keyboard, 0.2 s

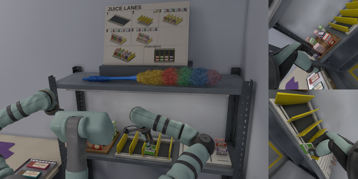R 54 574 939, 25 94 -24, 20 19 96, 0, tips 13 32 104, 18 44 105, 3 45 105. L -350 460 949, 0 100 0, -24 0 -97, 48, tips 12 -9 104, 17 -70 105, 4 -70 105. Base. Camera 648, -1 29 96, 100 4 0

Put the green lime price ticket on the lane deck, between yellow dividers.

R> a39 f2 w9 k1 e1
